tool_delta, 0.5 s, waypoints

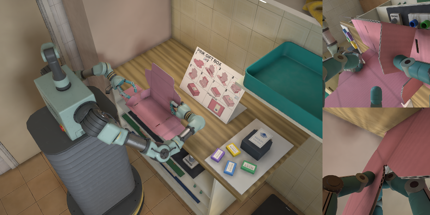R 5 1290 1143, -58 20 79, -81 -9 -57, 0, tips 0 -10 144, 3 4 141, -7 4 143. L -250 1294 1229, 70 46 -55, -40 89 24, 55, tips 0 35 146, 31 -18 146, -31 -18 146. Base. Camera 2191, -4 76 65, 100 5 0

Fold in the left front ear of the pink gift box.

R509502503500501501507t500517490i485490488m520489485 L561501520506498499501t500500500i500500500m500500500 B500500500
